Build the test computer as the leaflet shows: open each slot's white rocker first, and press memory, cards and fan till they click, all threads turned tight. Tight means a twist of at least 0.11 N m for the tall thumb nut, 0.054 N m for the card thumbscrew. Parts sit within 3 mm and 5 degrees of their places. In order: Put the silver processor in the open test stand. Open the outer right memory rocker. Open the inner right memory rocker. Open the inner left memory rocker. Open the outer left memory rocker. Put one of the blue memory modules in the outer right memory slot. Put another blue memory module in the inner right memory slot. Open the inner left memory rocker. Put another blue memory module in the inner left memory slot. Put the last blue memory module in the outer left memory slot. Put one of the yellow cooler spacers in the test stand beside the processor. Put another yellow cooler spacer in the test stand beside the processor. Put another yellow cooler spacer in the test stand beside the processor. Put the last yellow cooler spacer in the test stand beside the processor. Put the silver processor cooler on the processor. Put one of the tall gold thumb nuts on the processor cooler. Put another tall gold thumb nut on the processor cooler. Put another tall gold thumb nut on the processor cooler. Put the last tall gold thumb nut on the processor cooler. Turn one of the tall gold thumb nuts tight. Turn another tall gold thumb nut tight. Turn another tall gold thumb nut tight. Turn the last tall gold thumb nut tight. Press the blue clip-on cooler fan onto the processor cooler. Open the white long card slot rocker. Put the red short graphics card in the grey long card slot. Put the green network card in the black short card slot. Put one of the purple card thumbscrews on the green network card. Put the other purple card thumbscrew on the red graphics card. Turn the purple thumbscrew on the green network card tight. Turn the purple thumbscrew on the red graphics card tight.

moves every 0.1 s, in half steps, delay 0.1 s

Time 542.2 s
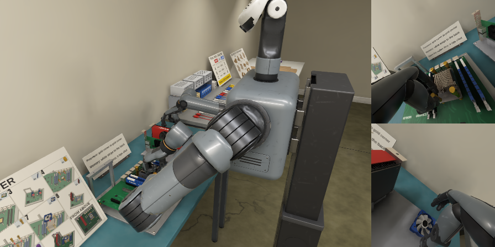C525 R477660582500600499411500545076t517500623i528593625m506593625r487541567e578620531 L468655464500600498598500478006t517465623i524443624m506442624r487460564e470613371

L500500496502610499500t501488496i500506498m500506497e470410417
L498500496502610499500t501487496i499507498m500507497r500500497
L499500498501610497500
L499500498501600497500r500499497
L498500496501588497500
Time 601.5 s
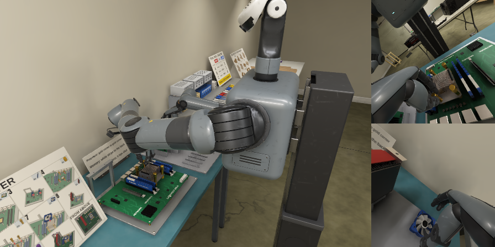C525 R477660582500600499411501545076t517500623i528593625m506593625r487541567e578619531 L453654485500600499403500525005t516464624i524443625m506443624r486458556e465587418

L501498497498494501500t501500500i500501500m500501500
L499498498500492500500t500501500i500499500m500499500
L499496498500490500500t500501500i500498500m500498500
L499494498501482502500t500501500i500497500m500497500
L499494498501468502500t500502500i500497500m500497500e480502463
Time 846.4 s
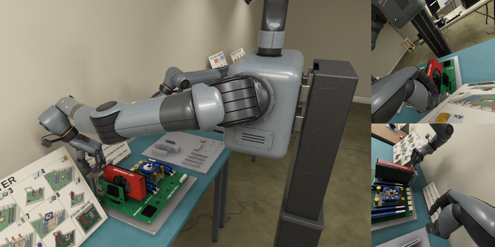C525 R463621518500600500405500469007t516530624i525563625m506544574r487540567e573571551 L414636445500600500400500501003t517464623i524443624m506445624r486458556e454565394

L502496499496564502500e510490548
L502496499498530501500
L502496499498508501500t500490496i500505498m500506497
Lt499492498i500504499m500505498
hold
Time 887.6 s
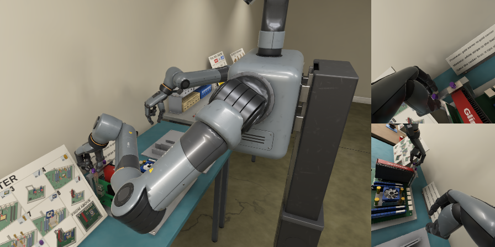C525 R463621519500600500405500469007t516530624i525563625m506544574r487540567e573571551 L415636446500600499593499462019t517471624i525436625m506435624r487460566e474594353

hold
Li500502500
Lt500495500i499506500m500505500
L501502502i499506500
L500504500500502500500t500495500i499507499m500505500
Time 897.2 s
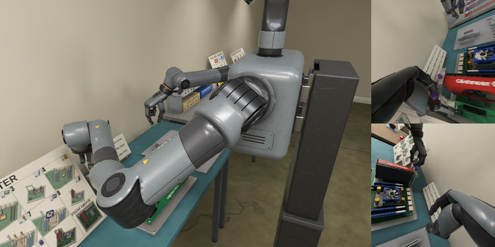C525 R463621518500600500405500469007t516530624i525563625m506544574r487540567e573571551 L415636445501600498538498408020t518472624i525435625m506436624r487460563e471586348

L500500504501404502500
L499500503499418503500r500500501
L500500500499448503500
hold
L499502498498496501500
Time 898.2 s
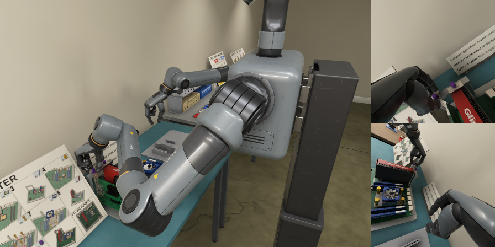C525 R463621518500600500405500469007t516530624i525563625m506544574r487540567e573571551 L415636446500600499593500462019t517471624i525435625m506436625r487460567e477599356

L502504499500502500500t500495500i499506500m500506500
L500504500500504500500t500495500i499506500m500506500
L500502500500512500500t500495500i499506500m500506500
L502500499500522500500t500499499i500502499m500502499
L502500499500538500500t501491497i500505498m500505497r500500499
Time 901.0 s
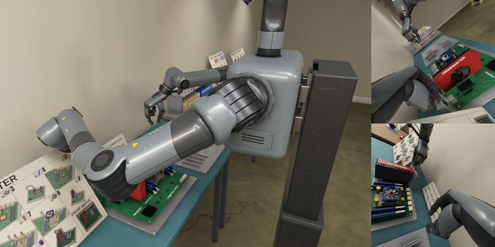C525 R463621518500600500405500469007t516530624i525563625m506544574r487540567e573571551 L414637445500600499454499411001t522462623i525440625m506449623r486457556e461580362

Lt498506500i500495500m500490501r500501502
Lt496509500i500495499m500485501r500501505
Lt495509501i500497500m500486502r500501505
Lt497504501m500494502r500501505
L499498498t498500500i500501500m500500501r500501505
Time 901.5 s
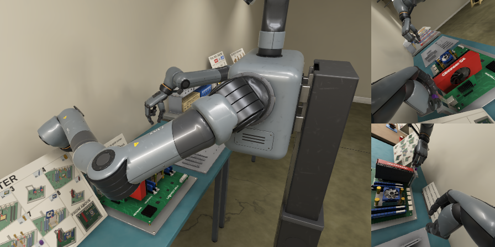C525 R463621518500600500405500469007t516530624i525563625m506544574r487540567e573571551 L415637445500600499454499411020t519471623i525434625m506435624r487458560e461580362

L499486498500496500500r500501505
L500472500500490500500
L502474504500468500500t500499500
L505484506500444500500
L506490508500426500500
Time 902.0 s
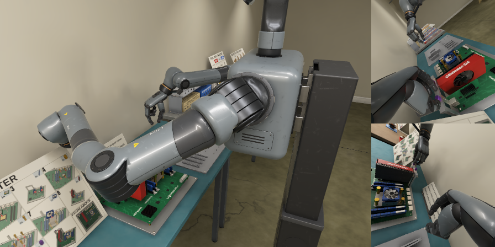C525 R463621518500600500405500469007t516530624i525563625m506544574r487540567e573571551 L415633445500600499465499406020t517471623i525435625m506435625r487459566e462579359

L505490511500416500500
L507494514500412500500
L509496518501410502500
L510498520501410502500
L510500520501410502500
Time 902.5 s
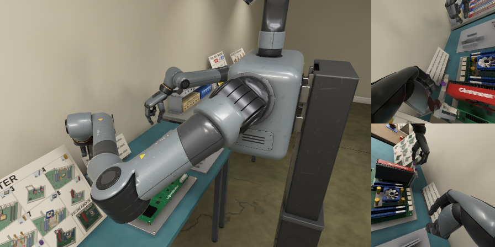C525 R463621518500600500405500469007t516530624i525563625m506544574r487540567e573571551 L416631448501600498541498409019t517471623i525435625m506435625r487459566e468582348

L507502519499408503500
L507504519499408503500
L507504519499410503500
L507504519498410501500
L510504520498410501500
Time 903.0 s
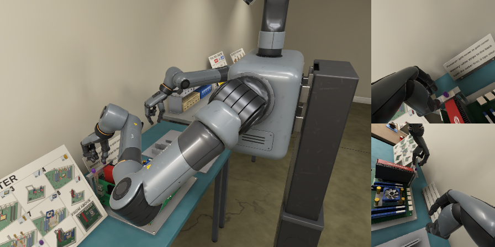C525 R463621518500600500405500469007t516530624i525563625m506544574r487540567e573571551 L418631453501600500596499471019t517471623i525435625m506435625r487459567e472596361

L509504518498410501500
L508504516498418501500e506510599
L509506514496430500500e506500586
L506516508496456500500
L503526505498480501500
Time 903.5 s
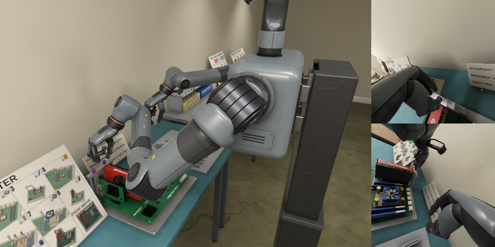C525 R463621519500600500405500469007t516530624i525563625m506544574r487540567e573571551 L421632458500600499588500547019t517471623i525435625m506435625r487459567e474601386

L500520500
L501508497
hold
hold
hold
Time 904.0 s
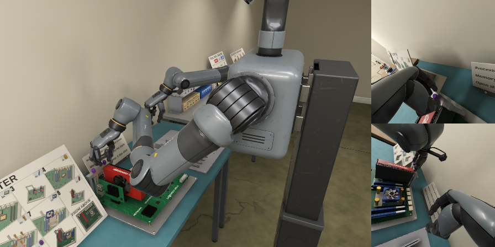C525 R463621518500600500405500469007t516530624i525563625m506544574r487540567e573571551 L421635458499600499584501554019t517471623i525435625m506435625r487459567e476602389

L501500502t500496500i500505500m500505500
L500502500
L500502500500502500500i500505500m500505500
L500502500500504500500t500497500i499505500m500505500
L500502500500506500500t500497500i500505500m500505500
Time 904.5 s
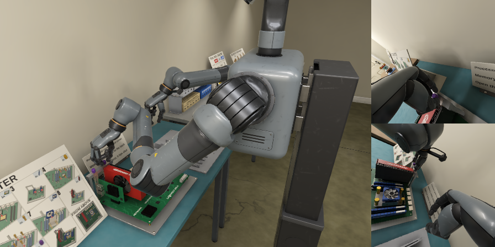C525 R463621518500600500405500469007t516530624i525563625m506544574r487540567e573571551 L421636459500600499584501554011t517467623i525440625m506440625r487459567e476602389

L502502499500510500500t500497500i499506500m500505500
L502500499500518500500t500501500i500502499m500501499
L502500499499530498500t500495498i500504498m500503498r500500499
L502500499499560498500t501489496i499506497m500505497r500500497
L502500499502590499500t501485495i499509497m500507497e486484407
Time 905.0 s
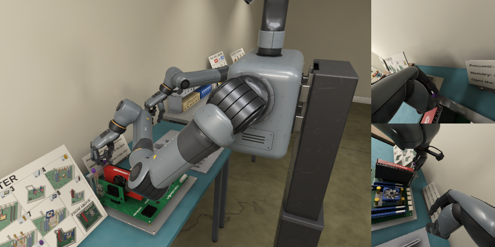C525 R463621518500600500405500469007t516530624i525563625m506544574r487540567e573571551 L421636459500600498591501540006t517466623i524443625m506444624r487459566e475602385

L502498499502604499500r500500497
L502498499502608499500r500500497
L502500499500608500500t501488496e485454414
L502500499500608500500r500500497
L501500497501606497500
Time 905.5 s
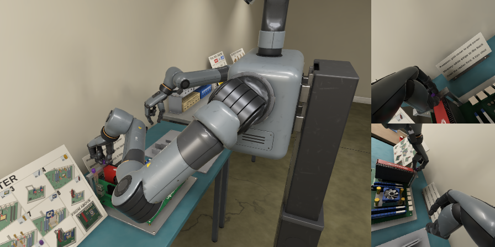C525 R463621518500600500405500469007t516530624i525563625m506544574r487540567e573571551 L421637458500600498586499450003t517464623i524444625m506445624r487459562e471594361

L501500497501602497500r500500497
L501500497501598497500
L500500496499594498500
L498500496499594498500r500499498
L499500498499596498500
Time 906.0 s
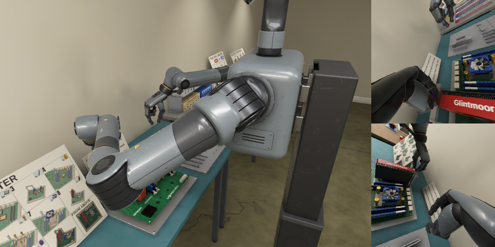C525 R463621518500600500405500469007t516530624i525563625m506544574r487540567e573571551 L421637458499600498509498400003t517464623i524444625m506444624r487459558e463578356

L499500498501600497500
L499498498501604497500
L499498498499606498500
L500498500500608500500
L500498500500608500500
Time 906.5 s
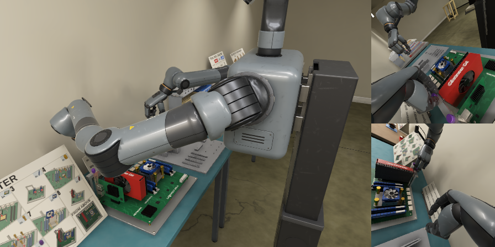C525 R463621518500600500405500469007t516530624i525563625m506544574r487540567e573571551 L421637457500600499424499435003t517464623i524444625m506444624r487458557e456575379

L500498500498608501500
L500498500498602501500
L500498500498588501500
L500496500499564503500
L500496500499532503500
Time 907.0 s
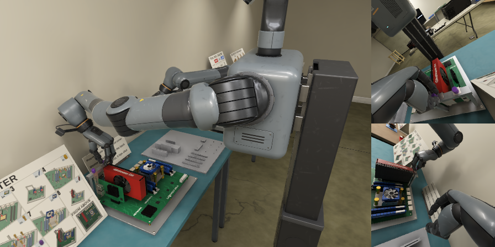C525 R463621519500600500405500469007t516530624i525563625m506544574r487540567e573571551 L420636457501600500403501525003t517464623i524444625m506445624r487458557e460567412

hold
hold
hold
L499496498499498503500t501492498i500504499m500503499r500499500
L499496498499496503500t500499500i500501500m500501500r500499500
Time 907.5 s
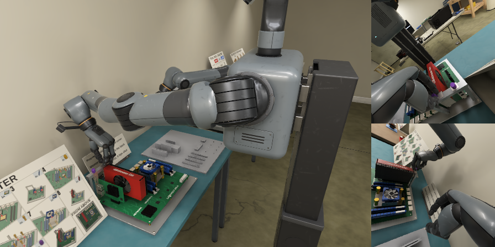C525 R463621518500600500405500469007t516530624i525563625m506544574r487540567e573571551 L420636457501600499408501538003t517465623i524444625m506445624r487458557e462567415

L499496498501492502500t500501500i500499500m500499500r500501500
L499496498500490500500t500501500i500499500m500499500r500501500
L500496500500484500500t500502499i500498499m500498499
L500498500500470500500t500502499i500497499m500498499
L501502497501438502500t500506500i501492499m500492499r500501503e472510429
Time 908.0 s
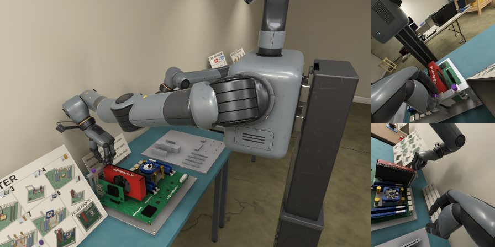C525 R463621518500600500405500469007t516530624i525563625m506544574r487540567e573571551 L420635457500600499405500530008t517467623i524442625m506443625r487459557e461567413

L501502497501410502500t500505501m500493500r500501505
L503500496502396499500t500502501i500495501r500501505
L503500496502392499500i500499501r500501506
L502498499502392499500r500500505e503526369
L503498501503392501500r500500504
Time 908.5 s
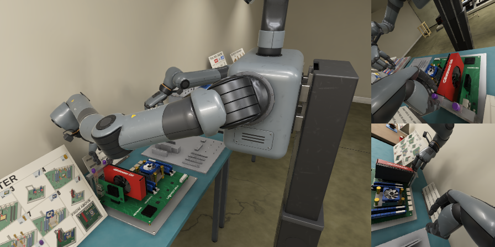C525 R463621518500600500405500469007t516530624i525563625m506544574r487540567e573571551 L420636457499600498412498452020t517471624i525434625m506435624r487460562e456573386

L503500501503392501500
L503502501503392501500
L504502500503396501500e530516421
L505500502503400501500e545550447
L504498505504402503500e550572471
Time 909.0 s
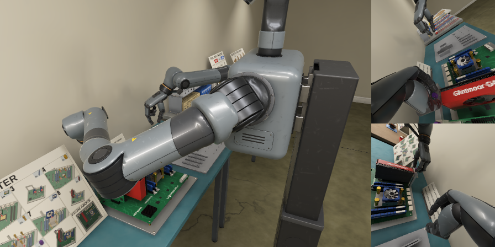C525 R463621518500600500405500469007t516530624i525563625m506544574r487540567e573571551 L421636457500600497494497400019t517471624i525435625m506435624r487460566e461577358

L500498504504398503500
L500500504501396502500
L500500504501394502500
L499500503500392504500
L499500503499392503500
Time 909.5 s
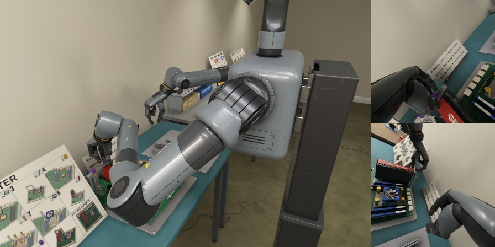C525 R463621518500600500405500469007t516530624i525563625m506544574r487540567e573571551 L421636458501600498578498438019t517471624i525435625m506435624r487460566e472595359

L500500504499392503500
L500500504499392503500
L499498503498402501500
L501500502498416501500e508500590
L503500501496444502500
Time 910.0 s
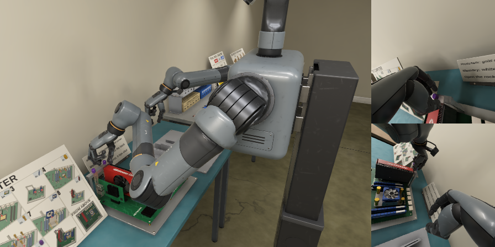C525 R463621518500600500405500469007t516530624i525563625m506544574r487540567e573571551 L421636458501600500595499532019t517471624i525435625m506435624r487460566e477605383

hold
L500498500498496501500
hold
L500500500
hold
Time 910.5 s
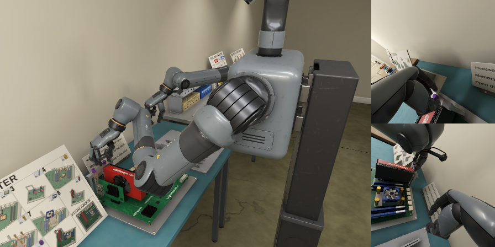C525 R463621518500600500405500469007t516530624i525563625m506544574r487540567e573571551 L421635459500600498584501554019t517471624i525435625m506435624r487460566e478604391

Lt500496500i500505500m500503501
Lt500495500i499506500m500504501
L502502499t500495500i499506500m500505500
L502502499500502500500t500495500i499506500m500506500
L500502500500504500500t500496500i499506500m500506500
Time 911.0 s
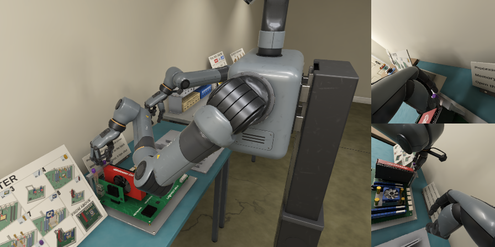C525 R463621518500600500405500469007t516530624i525563625m506544574r487540567e573571551 L421636459500600498584501554010t517467624i525441625m506439625r487460566e478604391

L500502500500508500500t500501500i500501499m500505500
L500502500500512500500t500501500m500506500
L502502499500518500500t501493498i500506498m500502498
L502500499502534499500t501487496i499509498m500503497r500500498
L503500501501566497500t501486496m500503497r500500497
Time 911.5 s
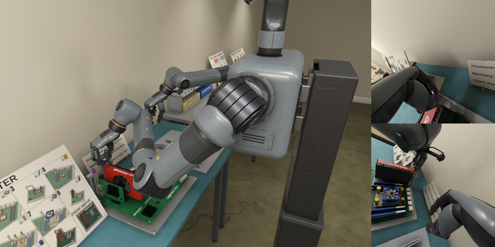C525 R463621518500600500405500469007t516530624i525563625m506544574r487540567e573571551 L421636459500600498589501546006t517466624i524443625m506445625r487460566e478604388

L502500499500594500500m500504498e486486402
L501500497500606500500t502487496i499509497m500505498r500500497
L501500497500608500500t502486495m500506497r500500497
L501500497501608497500t502484495i499510496m500507497
L501500497501608497500r500500497e475442430
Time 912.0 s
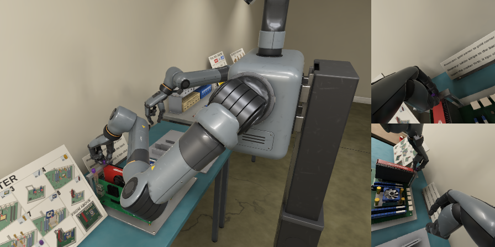C525 R463621518500600500405500469007t516530624i525563625m506544574r487540567e573571551 L421636458500600498593499464003t516464623i524444625m506445624r487460562e474600365

L501500497502608499500
L501500497502606499500r500499497
L498500496499600498500
L498502496499598498500
L498502496499600498500i499511496r500499499
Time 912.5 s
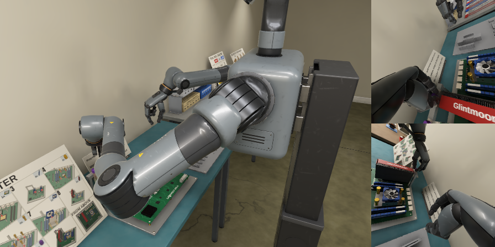C525 R463621518500600500405500469007t516530624i525563625m506544574r487540567e573571551 L421637458499600498520498402003t516463624i524444625m506444625r487459558e465583355

L499500498499602498500
L499500498501604497500
L499500498499606498500r500499499
L500500500499608498500
L500500500497608499500
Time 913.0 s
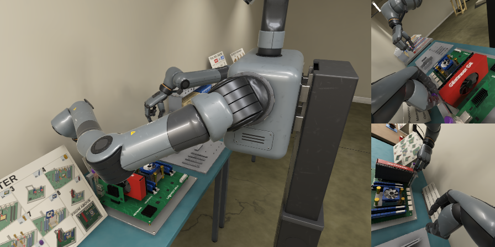C525 R463621518500600500405500469007t516530624i525563625m506544574r487540567e573571551 L421637457499600499431499428003t516463624i524444625m506444625r487458557e457577375

L500500500498608501500
L500498500498606501500
L500498500498594501500
L500498500498578501500
L500498500498548501500
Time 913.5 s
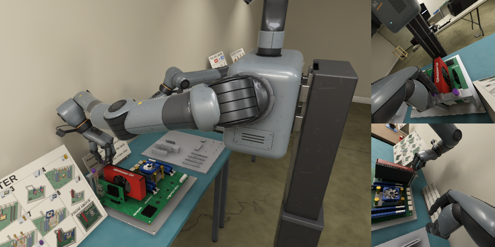C525 R463621519500600500405500469007t516530624i525563625m506544574r487540567e573571551 L420636457500600499402500517003t516464624i524445625m506445624r486457556e460568409

L499498498499518503500
hold
hold
Lt502487495i499508497m500505497
L499498498498496501500t501495498i500503499m500502499
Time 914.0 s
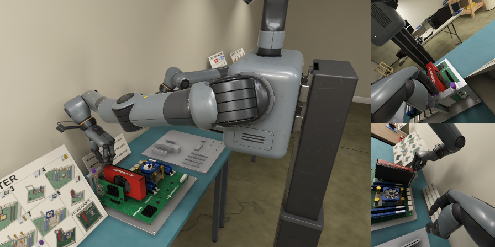C525 R463621518500600500405500469007t516530624i525563625m506544574r487540567e573571551 L420636457500600499408500538003t516464624i524445625m506445624r486457556e462567415

L501496497500492500500t500501500i500499500m500499500
L499496498501488502500t500501500
L499496498501482502500t500501500i500498500m500498500
L502498499500470500500t500502500i500498500m500498500
L500500500500440500500t500504500i501494500m500495500r500500501e479508439
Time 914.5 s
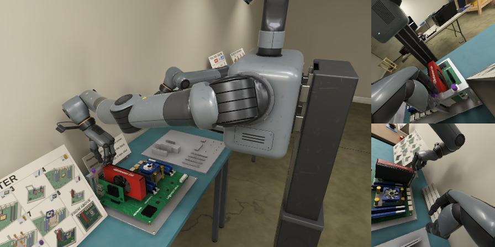C525 R463621518500600500405500469007t516530624i525563625m506544574r487540567e573571551 L420635457500600499405500530007t516467624i524443625m506443625r486457556e461568412

L500502500501410502500t501506500i501492500m500491500r500501505
L500502496500394500500t501503500i501494500m500494500
L502500495502390499500r500501505
L501498497503392501500r500501505
L503498501503392501500r500501505e516526377
